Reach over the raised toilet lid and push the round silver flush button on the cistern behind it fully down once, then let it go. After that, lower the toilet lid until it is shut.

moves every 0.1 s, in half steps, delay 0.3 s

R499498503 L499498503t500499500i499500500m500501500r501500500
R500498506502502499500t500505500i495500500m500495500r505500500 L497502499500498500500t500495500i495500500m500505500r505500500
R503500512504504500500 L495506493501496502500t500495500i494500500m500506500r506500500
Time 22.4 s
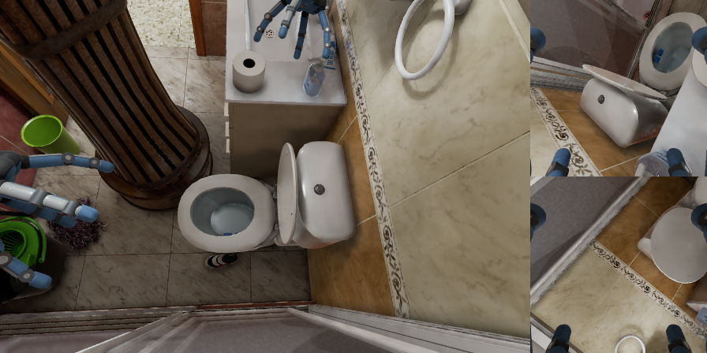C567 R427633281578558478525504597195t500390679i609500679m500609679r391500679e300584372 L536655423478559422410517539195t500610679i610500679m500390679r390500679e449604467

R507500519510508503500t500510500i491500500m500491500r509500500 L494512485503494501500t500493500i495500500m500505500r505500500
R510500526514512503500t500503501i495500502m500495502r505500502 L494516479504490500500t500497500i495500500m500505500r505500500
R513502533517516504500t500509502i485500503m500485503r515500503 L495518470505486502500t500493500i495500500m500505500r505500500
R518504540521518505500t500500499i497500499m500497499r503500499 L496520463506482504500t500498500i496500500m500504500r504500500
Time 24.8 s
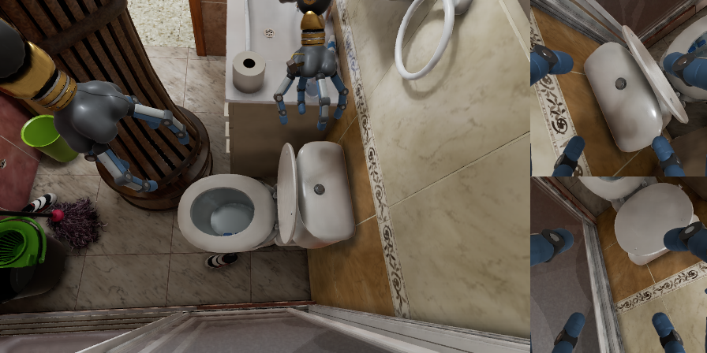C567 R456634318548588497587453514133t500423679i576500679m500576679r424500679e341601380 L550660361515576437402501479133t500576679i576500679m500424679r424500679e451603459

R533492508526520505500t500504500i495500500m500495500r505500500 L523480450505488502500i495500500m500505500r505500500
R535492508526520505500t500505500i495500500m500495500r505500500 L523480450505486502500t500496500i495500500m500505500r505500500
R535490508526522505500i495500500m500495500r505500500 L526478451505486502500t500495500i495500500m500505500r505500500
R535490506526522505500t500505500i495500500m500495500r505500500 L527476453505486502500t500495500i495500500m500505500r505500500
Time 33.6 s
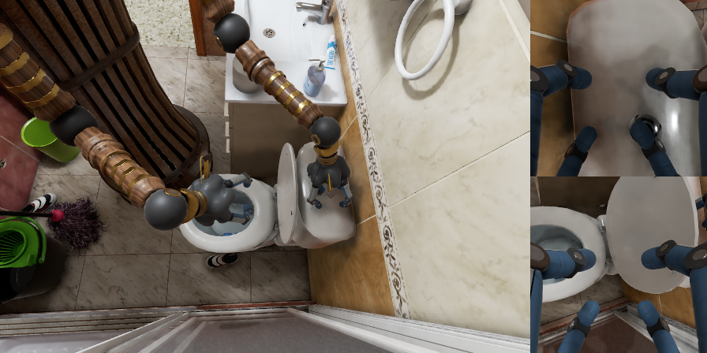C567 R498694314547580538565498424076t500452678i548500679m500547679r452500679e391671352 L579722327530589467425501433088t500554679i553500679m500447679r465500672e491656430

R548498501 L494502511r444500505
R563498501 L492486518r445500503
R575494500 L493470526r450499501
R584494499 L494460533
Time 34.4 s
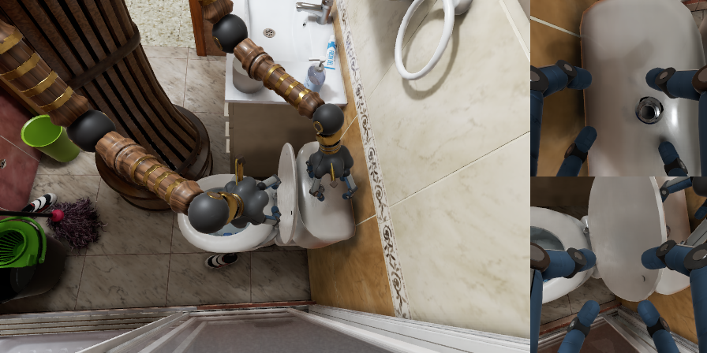C567 R521694314546580539566498425076t500452678i548500679m500547679r452500679e405666346 L579713332531589466425500433088t500554679i553500679m500447679r406500679e489659434

R567510506497500499500 L501454547e503504523
R547518509 L501456547r508500499
R523528515 L500458543
R507536517t500502500i498500500m500498500r503500500 L499462535
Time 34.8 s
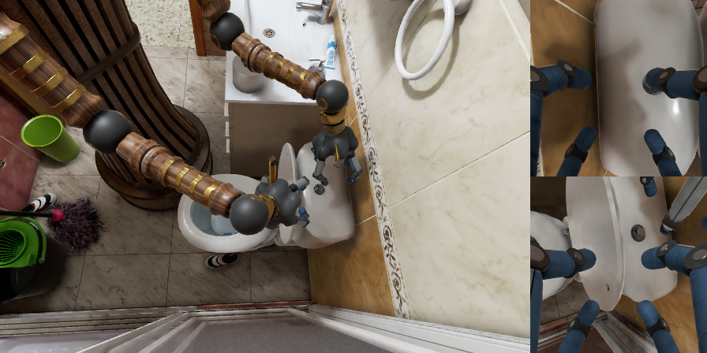C567 R542695314546580539566498425076t500452678i548500679m500548679r452500679e421656341 L580701343531588466425501433088t500554679i553500679m500447679r443500680e486662440

R498542518i497500499m500496499r504500499 L500468528
R497540519t500508498i488500497m500488497r512500497 L501472523
R498534516t500503500i496500500m500497500r504500500 L500478517
R499526513t500503501i498500501m500498501r503500501 L499482513
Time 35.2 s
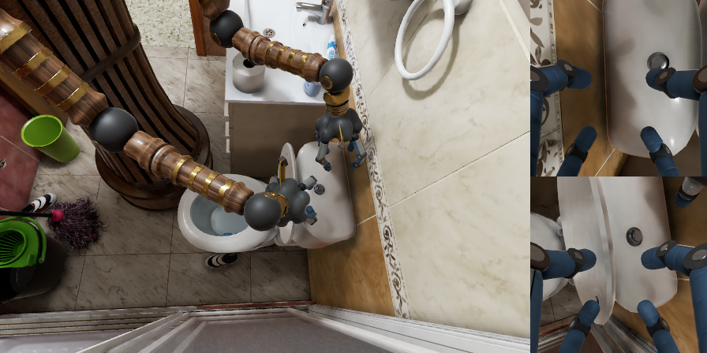C567 R546703317546580538566498425073t500454678i546500678m500546678r454500679e422655342 L580692351531588465425500433088t500554679i553500679m500447679r446500679e485663443

R497518510t500502502i499500502m500499502r501500502 L499488509
R496512506t500504501i497500501m500497501r503500501 L498492505
Rt500502500i499500500m500499500r502500500 L497494503
Rt500507498i491500497m500491497r510500497
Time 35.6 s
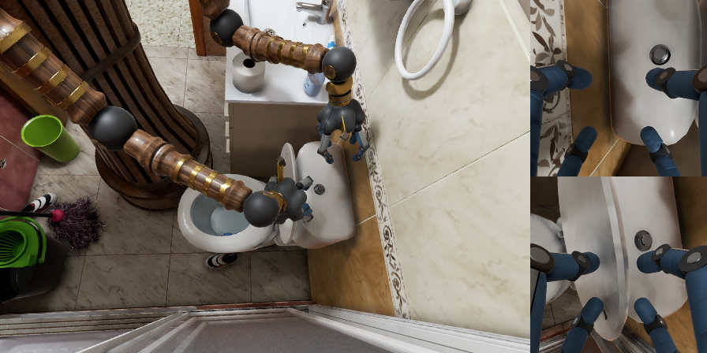C567 R546709320546580538566497425063t500458679i541500679m500541679r460500679e421657343 L581689354531589466425500433088t500554679i553500679m500447679r446500679e486663444

Rt500502500i498500500m500498500r501500500
Rt500504499i495500499m500495499r505500499
Rt500498500i502500501m500502501r497500501
R498498501i502500501m500502501
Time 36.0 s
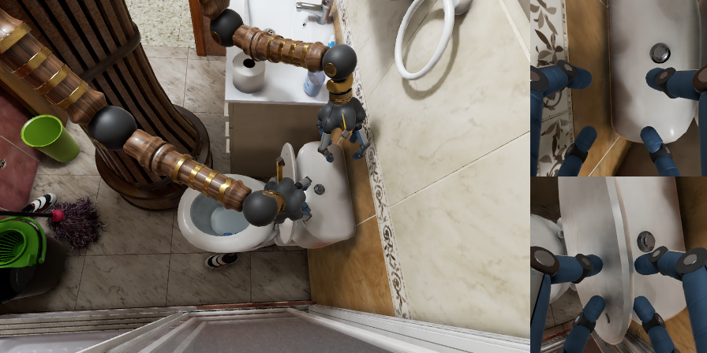C567 R546710320546580538566497425053t500464678i536500678m500536678r465500678e421657344 L581688355531589466425500433088t500554679i553500679m500447679r446500679e486663444

Rt500498501r497500501 L497498499
hold
hold
hold
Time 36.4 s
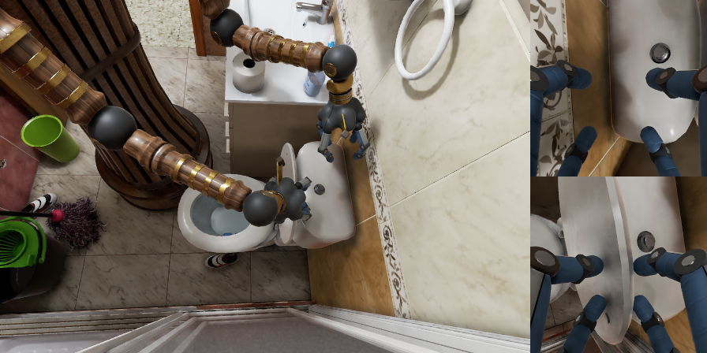C567 R546710320546580538566497425055t500463678i537500679m500537679r464500679e421657344 L581688355531589466425500433088t500554679i553500679m500447679r446500679e486663444

R487498501
R476500499501498497500
R462502498500496496500
R450502498500496494500
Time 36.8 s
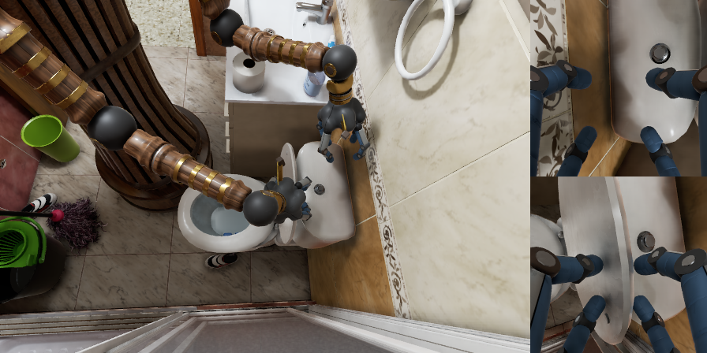C567 R545710320546580538566497425055t500463679i537500679m500537679r463500679e420657344 L581688355531589466425500433088t500554679i553500679m500447679r446500679e486663444

R434506500501496491500
R422510499501494491500
R413516498499492492500
R407520498498492490500
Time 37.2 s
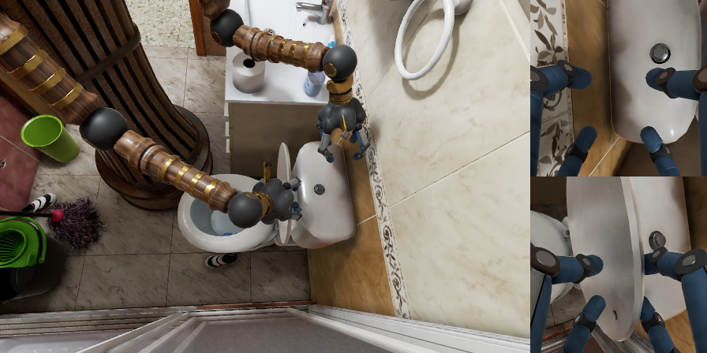C567 R535711320549578539568494426056t500463679i538501679m500538679r463500679e410663347 L581688355531589466425500433088t500554679i553500679m500447679r446500679e486663444

R405526499500492489500i499499500
R406530496500492489500
R408534496497492488500
R409538497497492488500t500498500i502500500m500502500r497500500
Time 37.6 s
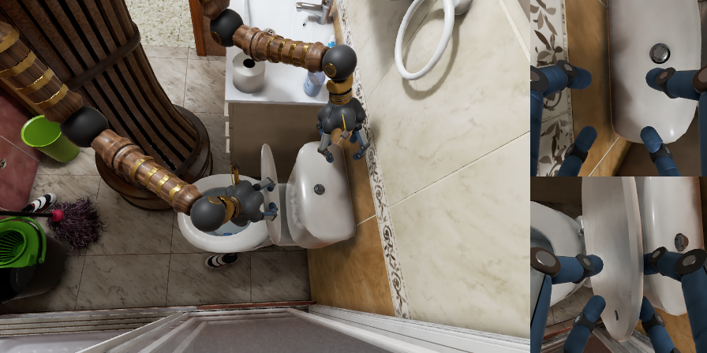C567 R517714319552575540570489430056t500463679i538500679m500538679r463500679e398669351 L580688355531589466425500433088t500554679i553500679m500447679r446500679e486663444

R411542497498492490500
R415546497496492491500
R417550496496494491500 L498498501
R419554496496494489500t500498500i502500500m500502500r498501500
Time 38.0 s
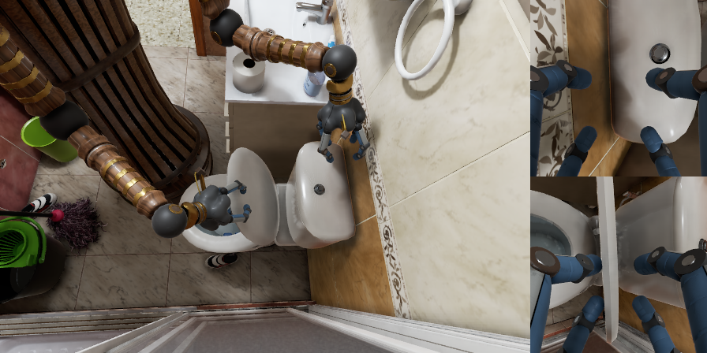C567 R495724319557571542573480435059t500460679i538500679m500539679r461499679e378675360 L580688355531589466425500433088t500554679i553500679m500447679r446500679e486663444

R423558496496494489500t500497499i504500500m500503500r497501499
R426564497496494489500t500497499i503500500r497501499
R428568496494496490500r498501499
R430572497494496491500t500498499i503500500m500503500r497501500
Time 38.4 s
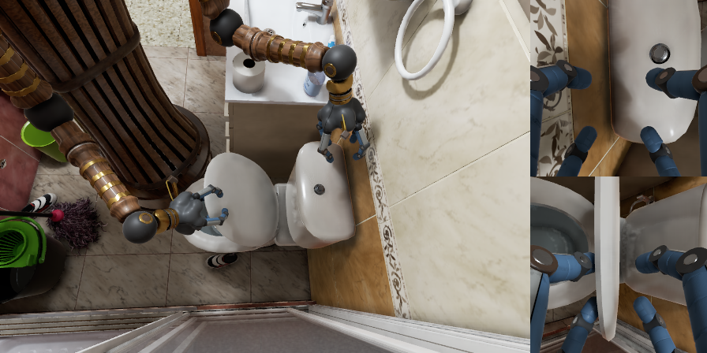C567 R479734318560568543574472439063t500458680i540500679m500540679r458499679e369676365 L580688355531589466425501433088t500554679i553500679m500447679r446500679e486663444

R437574499494496490500t500498499i503500500m500504500r497501500
R442578499494496490500t500498499i503500500
R444582499492496490500
R450586498492498490500t500501500r500502500
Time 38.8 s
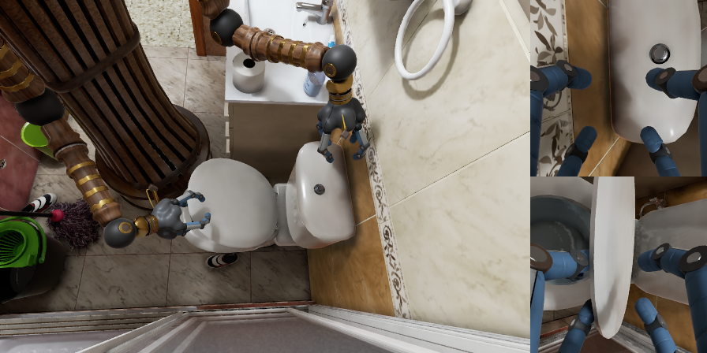C567 R462752317565563542573462444071t500453679i544500679m500544679r453499679e361676370 L580688355531589466425501433088t500554679i553500679m500447679r446500679e486663444

R454590499493498492500t500502499i495500498m500495498r504501498
R459590499493498492500t500507498i489500496m500489496r511500496
R466586501493498492500t500511497i483500495m500484495r517500495
R474580500493498494500t500511496i486500495m500486495r516500495
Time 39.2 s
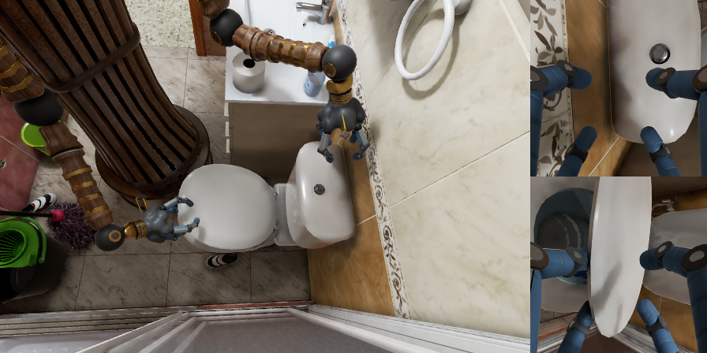C567 R452770317569560541571454447075t500451679i545500679m500546679r452500679e361676369 L580688355531589466425501433088t500554679i553500679m500447679r446500679e486663444

R481570501492498497500t500508498i492500498m500492498r511500497
R486560501492500497500t500503500i500500501m500499501r505500499
R488548503495500498500t500499502i504500503m500504503r501500501
R492536501i505500503m500505503r500500501
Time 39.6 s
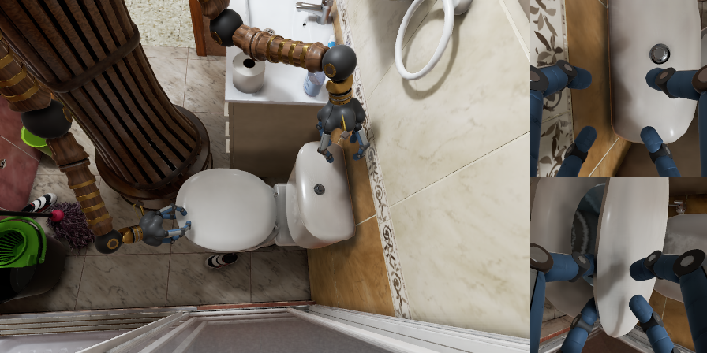C567 R446791316573556539568446451049t500461676i528500673m500529673r463500676e371675356 L580688354531589466425501433088t500554679i553500679m500447679r446500679e486663444

R491518499497498503500
R488506498497498508500t500500501i503500502m500503502r500501501
R488502498493500514500t500499500i503500501m500503501r499501500
R493500498490500519500i503500501m500503501r500501500
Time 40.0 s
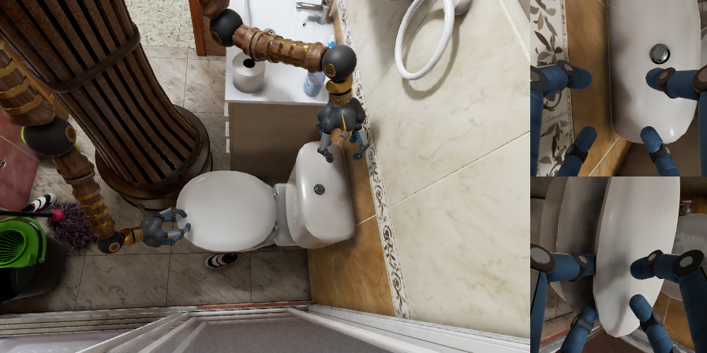C567 R444799316574555538567443452055t500459678i533500677m500533677r461499678e377672344 L580688354531589466425501433088t500554679i553500679m500447679r446500679e486663444

R501500502487500527500r500501500
R508502503485502532500i502500501m500502501
R511502506485502532500
R511504506484500530500
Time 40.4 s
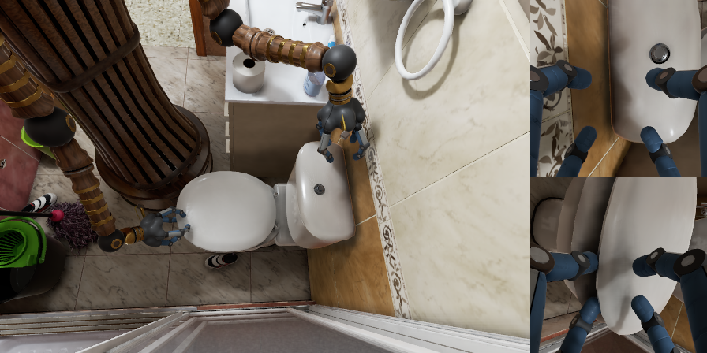C567 R442800316565568534575450456060t500457678i536500678m500536678r457498679e372675357 L580688355531589466425501433088t500554679i553500679m500447679r446500679e486663444

R509506505485500527500t500501500m500501500r502502499
R509506505487502522500t500501500i501500500
R508506503491502514500
R506508504494500511500 L498498501
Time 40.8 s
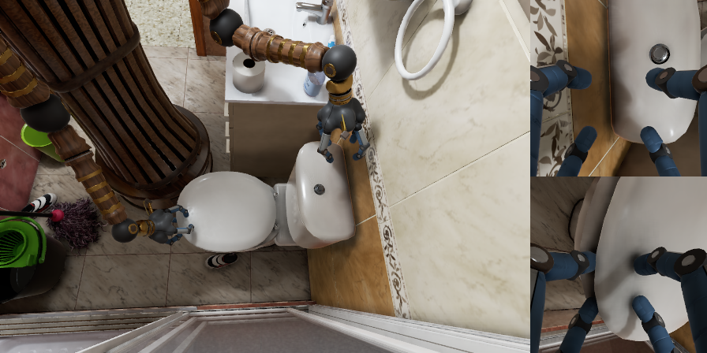C567 R444802317548583526584463461062t500456678i537500679m500537679r457498680e367676364 L580688354531589466425501433088t500554679i553500679m500447679r446500679e486663444

R503508503m499502501
R501508504
R501510504
R501510504
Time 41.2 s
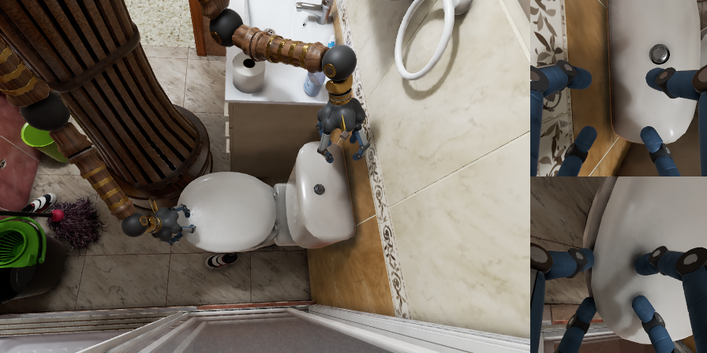C567 R444804317540589521588469463065t500452680i538500678m500536677r454496680e366676366 L580688354531589466425501433088t500554679i553500679m500447679r446500679e486663444

R501512502
R496514501t500504499m499502501r504503499
R488512496t500501500i500500501m499500501r501501500
R477504492t500499500i500499500m499500500r498499500
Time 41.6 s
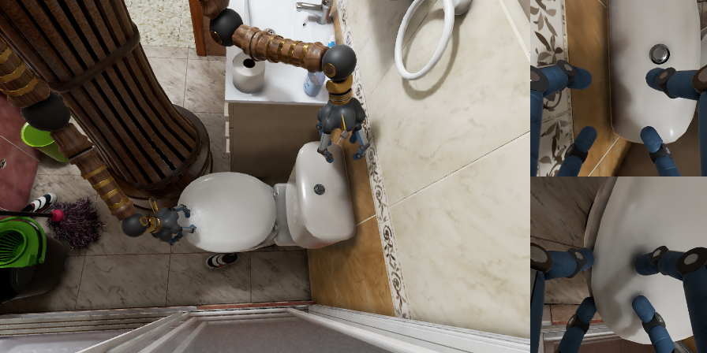C567 R444805317541589521587469463065t500452680i538500677m501537677r454496680e367676365 L580688354531589466425501433088t500554679i553500679m500447679r446500679e486663444

R470484488t500497500i499498499m498500499r497499500 L498498501
R463460487t500499500i498498499m498498499r499499500
R458436482t500497500i506500501m499507501r497501500 L497496503
R454420482t500499499i507500501m499508501r499503499
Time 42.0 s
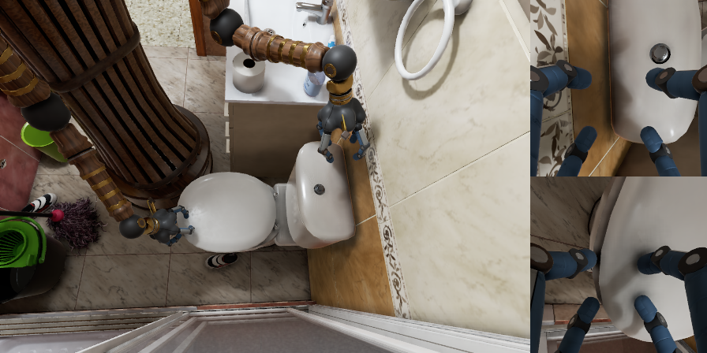C567 R440804315540589521588470462066t500452680i539500678m501538678r454496680e365676366 L581689354531589466425501433088t500554679i553500679m500447679r446500679e486663444

R456414481t500494499i512500501m499513501r494503499
R458416482t500500499i505500500m500506500r499502499 L500498500
R466428485t500496500i508500501m500508501r495501500
R477444490t500492500i511500500m500511501r491501500
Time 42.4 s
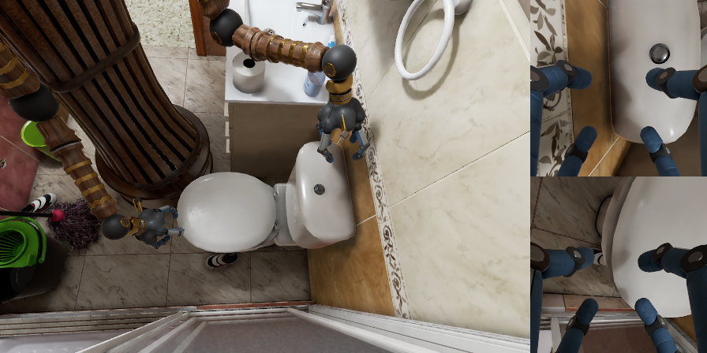C567 R431787310539590520588470462077t500449679i546500679m500545678r452498679e355675374 L580688355531589466425501433088t500554679i553500679m500447679r446500679e486663444

R487470494t500492500
R493492498t500496500
hold
hold
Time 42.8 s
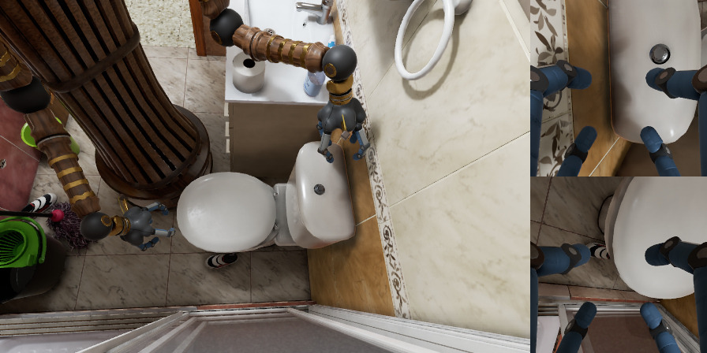C567 R426775308539590520588470462096t500441679i557500679m500557679r443500679e350675378 L580688354531589466425501433088t500554679i553500679m500447679r446500679e486663444

hold
hold
hold
hold
